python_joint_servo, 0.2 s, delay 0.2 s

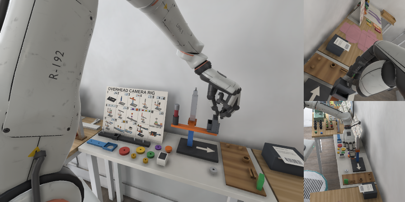R joints -4 15 97 -63 73 77, 662 -87 258, 7 -1 -100, 29 -96 3, 0, tips 21 56 176, 34 75 178, 9 76 178, -15 61 80, -31 59 72. Torso joints 472. Camera 74 -211 481, 72 62 -31, 65 -76 1
arm.servo_j([-0.068, 0.266, 1.695, -1.095, 1.271, 1.344])
arm.gripper.move(0.000)
arm.move_thumb(0.021, 0.056, 0.176)
arm.move_index(0.034, 0.075, 0.178)
arm.move_middle(0.009, 0.076, 0.178)
arm.move_ring(-0.015, 0.061, 0.080)
arm.move_little(-0.031, 0.059, 0.072)
torso.move(0.472)

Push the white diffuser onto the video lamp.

arm.servo_j([-0.067, 0.271, 1.701, -1.095, 1.260, 1.356])
arm.move_thumb(0.023, 0.075, 0.169)
arm.move_index(0.031, 0.065, 0.174)
arm.move_middle(0.008, 0.067, 0.174)
arm.move_ring(-0.015, 0.061, 0.079)
